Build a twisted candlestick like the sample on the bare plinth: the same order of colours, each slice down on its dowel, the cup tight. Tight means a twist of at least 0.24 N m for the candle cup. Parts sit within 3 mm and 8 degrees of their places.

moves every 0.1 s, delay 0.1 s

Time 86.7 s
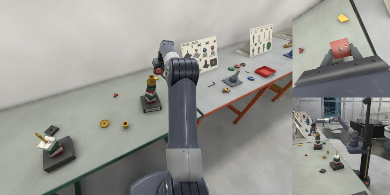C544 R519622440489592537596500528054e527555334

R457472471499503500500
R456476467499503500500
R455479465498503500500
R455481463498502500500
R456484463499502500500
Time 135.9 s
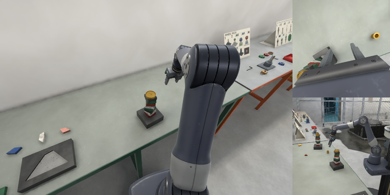C544 R542624409490595529594500533060e537538313

R542527523495489497500
R543529520494488496500
R543530516492488495500
R544532513491488494500
R544534508492488494500
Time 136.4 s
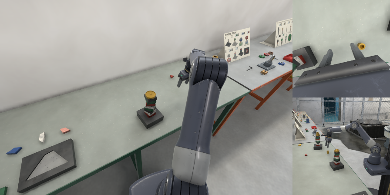C544 R565639421490598516585501553060e549557334

R543534503492488493500
R539532499493489494500
R530528496496491495500
R521521495498494497500
R511512496499497498500
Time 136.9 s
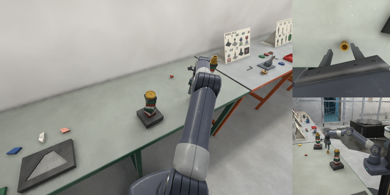C544 R587657422498600501572501570060e559579345

R504505497
R500501498
hold
hold
hold
hold
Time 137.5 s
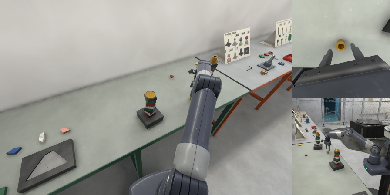C544 R589661422500600500570500571060e560581345

hold
R499498498
hold
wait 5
R500506499
R500513499
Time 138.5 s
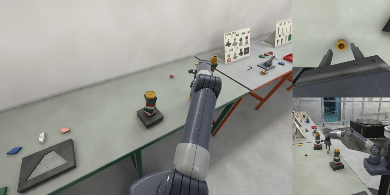C544 R589660421500600500570500571060e560581345

R500519499
R500520499
R500517499
R500513499500500500460
R500506499500500500460
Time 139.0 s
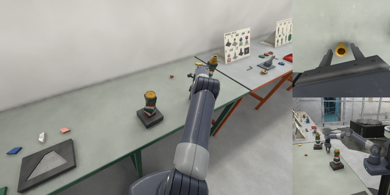C544 R589670421500600500570501571060e560585347

R500503499501500500460
R500500499501500500460
R499499499500500500463
hold
hold
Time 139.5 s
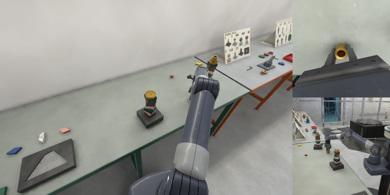C544 R589672421500600500570500571035e560585347

R500492499
R499484499500499500500
R494472496501495500500
R487463492501489501500
R478460488501483502500
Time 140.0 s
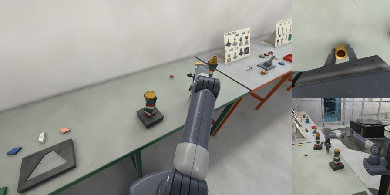C544 R588666421500600500568500574035e559581345

R471462485501479503500
R467465483502476504500
R467468482503475506500
R466471482502474508500
R465472482502474508500
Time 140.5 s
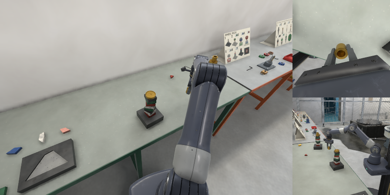C544 R573647413493600503534500594035e552561336

R465474481501474508500
R465474480500474508500
R466475480499474507500
R465475480499473505500
R466477480499473503500
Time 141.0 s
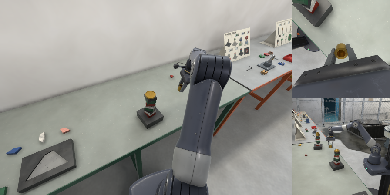C544 R554633404479598497485500599035e546550328

R466477480500473501500
R467478480501473498500
R468479480503473496500
R469480481504473495500
R469480482505473495500
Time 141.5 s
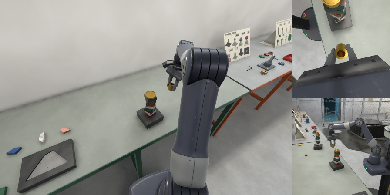C544 R535621392485598488435499576035e534540317

R469481482506474495500
R469482483507474495500
R469483483507474496500
R468484483506474498500
R471486484504476499500
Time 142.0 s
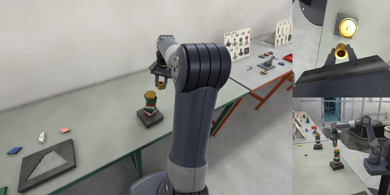C544 R518612383499600496406500535035e526533302

R475489486502479500500
R483494490501486500500
R490499494500492500500
R496500497500496501500
hold
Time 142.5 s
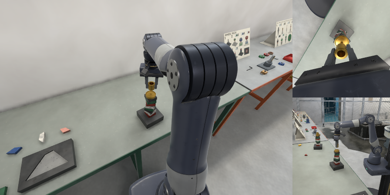C544 R508608378500600499400500508035e524531298

hold
hold
hold
hold
R501499500
hold
hold
R501499499
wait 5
R501505500
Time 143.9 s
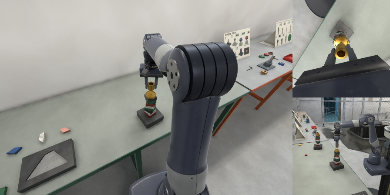C544 R507609378499600499400499507035e524531298

R501511500
R500515500
R500515499
R500512499
R501509499
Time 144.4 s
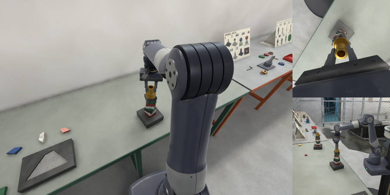C544 R507616378499600499400499507035e524532300

hold
hold
R501501500500523499500
R501501500500546499500
R501501500500556500500
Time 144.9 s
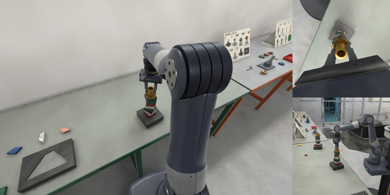C544 R507617378499600500404499529035e524532300

R501501500500556500500
R501501500500556499500
R501501500500556500500
R501501500500556500500
R501501500500556500500
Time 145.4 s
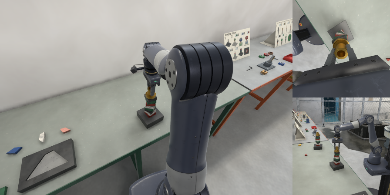C544 R507617378500600500486500599035e524532300

R501501500500556500500
R501501500500556500500
R501501500500556500500
R501501500500557500500
R501501500500556500500
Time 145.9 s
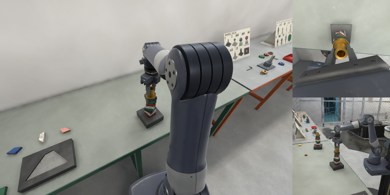C544 R507617378500600500571500570035e524532300

R501501500500556500500
R501501500500557500500
R501501500500557500500
R501501500500555500500
R501501501500555500500
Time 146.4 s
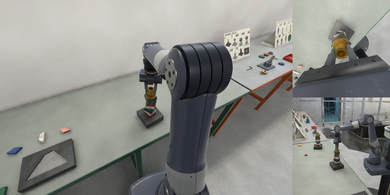C544 R507617378500600500593500464035e524532300

R501501501500556500500
R501501500500557500500
R501501500500556500500
R501501500500556500500
R501500500500557500500
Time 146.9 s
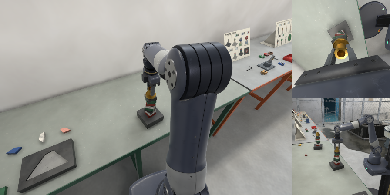C544 R507617378500600499517500401035e524532300

R501500500500557500500
R501500500500555500500
R501500500500555500500
R501500500500556500500
R501500500500552500500
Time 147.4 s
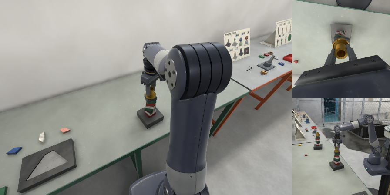C544 R507617378499600500423499436035e524532300

R501499500500533500500
R501497500
hold
hold
R501497500500500500510
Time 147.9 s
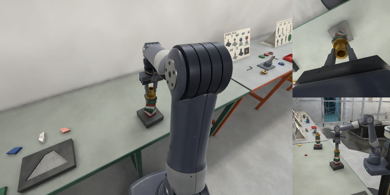C544 R507617378499600500408499461035e524532300

hold
hold
R501500499
R501500499500488500500
R501500499500466500500
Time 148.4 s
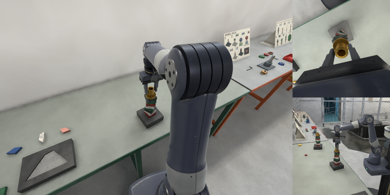C544 R507616378499600500409499459045e524532300

R500500499500450500500
R500500499500444500500
R501500499500444500500
R501499500500444500500
R501499500500444500500
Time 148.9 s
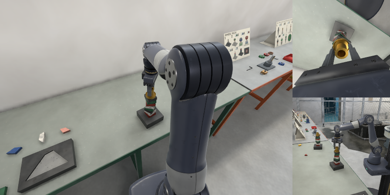C544 R508616378500600500489500401045e524532300

R500500499500443500500
R500500499500444500500
R501499499500444500500
R501499500500444500500
R501500500500444500500
